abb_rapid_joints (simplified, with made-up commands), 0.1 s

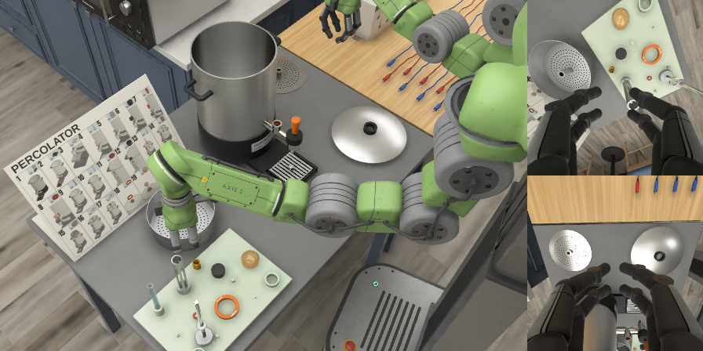R joints 23 -9 90 30 123 143 -64, 494 -369 270, 0 0 -100, -97 26 0, 12, tips 19 -14 146, 18 14 147, -18 14 147, -18 -14 146. L joints 17 8 58 41 48 -133 -17, 562 349 206, 3 2 -100, -67 74 -1, 39, tips 19 27 147, 18 -27 147, -18 -28 147, -18 27 147. Torso joints 818. Base. Camera 137 813 1256, 26 -53 -81, -89 -45 1
T_ROB_R: MoveAbsJ [22.6,-8.7,89.6,30.0,123.3,143.5,-64.4], v10, fine, tool0;
T_ROB_R: g_MoveTo 11.8;
T_ROB_R: Set_thumb [18.6,-13.7,146.2];
T_ROB_R: Set_index [18.4,14.1,146.7];
T_ROB_R: Set_middle [-18.4,13.7,146.6];
T_ROB_R: Set_ring [-18.4,-14.1,146.3];
T_ROB_L: MoveAbsJ [17.3,8.2,57.7,41.4,48.5,-133.0,-16.6], v10, fine, tool0;
T_ROB_L: g_MoveTo 38.8;
T_ROB_L: Set_thumb [18.6,27.4,146.6];
T_ROB_L: Set_index [18.4,-27.4,146.7];
T_ROB_L: Set_middle [-18.4,-27.7,146.8];
T_ROB_L: Set_ring [-18.4,27.2,146.8];
Set_torso [818.2];
Set_base [0.0,0.0,0.0];

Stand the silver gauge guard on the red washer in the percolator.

T_ROB_R: MoveAbsJ [22.6,-8.7,89.6,30.0,123.3,143.5,-64.5], v10, fine, tool0;
T_ROB_R: Set_middle [-18.4,13.5,146.6];
T_ROB_L: MoveAbsJ [21.9,15.8,51.6,36.8,47.3,-130.2,-19.9], v400, fine, tool0;
T_ROB_L: Set_thumb [18.6,27.5,146.6];
T_ROB_L: Set_index [18.4,-27.1,146.7];
T_ROB_L: Set_middle [-18.4,-27.8,146.8];
T_ROB_L: Set_ring [-18.4,27.3,146.8];
Set_base [0.1,0.0,0.0];
